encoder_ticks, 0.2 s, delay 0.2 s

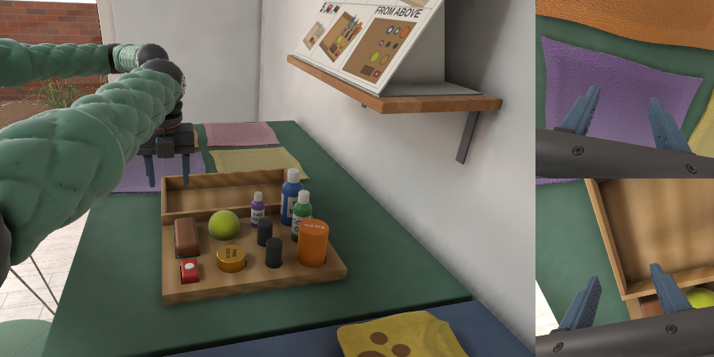R joints 97 55 -92 131 -83 83 -12, 577 -162 105, 0 13 -99, 100 -4 -1, 59. L joints 81 57 -76 134 90 -98 -16, 554 202 84, 0 1 -100, 100 -4 0, 57. Torso joints 522. Base. Camera 587 -893 460, 24 86 -44, 97 -25 4
3151,2671,1000,3536,1100,2993,1914,59,2969,2691,1179,3571,3072,933,1868,57,522,0,0,2048

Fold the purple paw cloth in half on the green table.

3165,2533,988,3531,1086,3032,2056,58,2948,2680,1165,3571,3040,948,1870,57,522,0,0,2048
